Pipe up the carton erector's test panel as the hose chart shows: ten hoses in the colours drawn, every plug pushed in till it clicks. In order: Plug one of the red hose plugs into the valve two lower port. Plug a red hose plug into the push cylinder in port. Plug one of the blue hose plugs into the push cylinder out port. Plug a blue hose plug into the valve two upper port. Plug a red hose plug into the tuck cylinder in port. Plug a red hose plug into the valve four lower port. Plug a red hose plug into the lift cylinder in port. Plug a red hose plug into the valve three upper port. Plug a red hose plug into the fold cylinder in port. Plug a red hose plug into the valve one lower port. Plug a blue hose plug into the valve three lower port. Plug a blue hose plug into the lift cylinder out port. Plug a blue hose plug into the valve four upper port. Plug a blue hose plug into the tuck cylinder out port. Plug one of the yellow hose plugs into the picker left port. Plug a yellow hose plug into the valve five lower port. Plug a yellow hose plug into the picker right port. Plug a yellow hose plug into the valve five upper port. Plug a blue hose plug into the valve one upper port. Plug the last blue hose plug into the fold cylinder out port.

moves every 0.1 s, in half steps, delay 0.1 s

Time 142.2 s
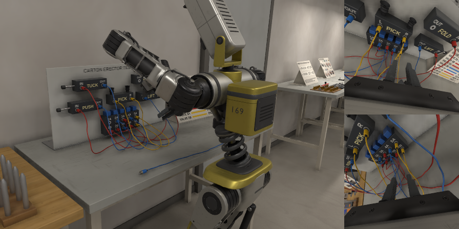C516 R489606597424561522558550564028e586552625 L470574590460567563567474570024e455513500

R584510548e614492484 L545482442494478499500e532460503
R574516565500502498500e610492478 L537488443490474497500
R564518566502510496500 L529500442488472495500
R557514559504520496500 L524508440489472493500
R550512545505528494500 L515518441489472489500
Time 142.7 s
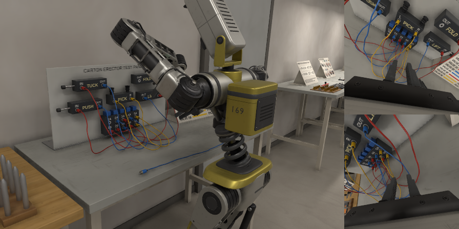C516 R510609612426562526562549561028e614551621 L481571573449572548549478584024e461504500

R541510532505532490500 L507526442489474487500
R538508526507534491500 L501534446489474487500
R540508522507534491500 L497538447491474489500
R542508522505536490500 L495540449491474489500
R542508520505536490500 L493540449491474489500
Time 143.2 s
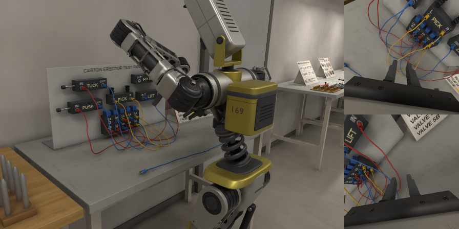C516 R523611620443565550582540541028e617553620 L482579558448581528524482595024e461504500

R542508520505534490500e479500508 L492542451493474489500
R544508520503534490500 L493542449495472491500e492512499
R545506518501534488500 L493540449494470495500
R547508516501534488500 L493540449494472497500
R547510516501534490500 L493540449496472502500
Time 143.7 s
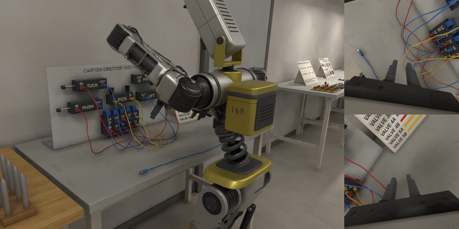C516 R535613625469568567594531513028e612553621 L480591544450586509497487599024e458508500

R549508514501534490500 L493540449496472504500
R549506514499534488500 L494538451493472505500
R549508512499534488500 L494536453493472507500
R551510511499536490500 L494536455493474509500
R553510511497536490500e496498502 L496536455491474511500
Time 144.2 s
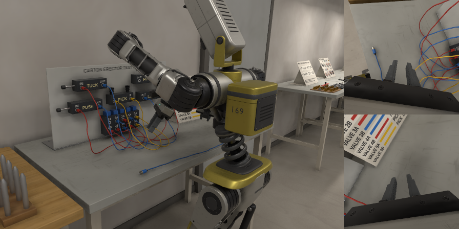C516 R549615629499569572596521481028e610555622 L478602530445583491471491595024e457513505

R555510509497534490500 L496534455491474511500
R556510505497534490500 L496534455491474509500
R560512501495534489500 L494534455491474509500
R564512498495534491500 L494534455489474509500e504530522
R571514490495534491500 L496536453489472507500
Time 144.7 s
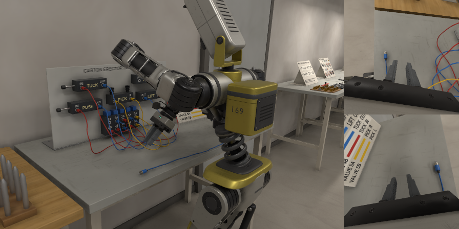C516 R565618630529571565586511450028e611555622 L477611518443576470448495586024e459521514

R578516481493534491500 L496538453491472505500
R583518475493534491500 L494538451492474503500
R583518473495530493500 L494538451492474501500e473546488
R572518476495522493500 L496534457496478500500e462554472
R556516483496516496500 L495528463498486500500e466550471
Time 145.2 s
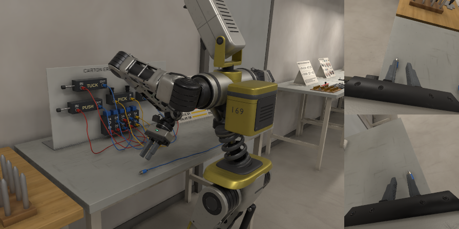C516 R587623625551571549567502426028e621556618 L476622505450571450428499570024e455532515

R531508491 L498518478e480528482
R510502497 L501506494500498500500
hold
hold
R498522500 L500520502
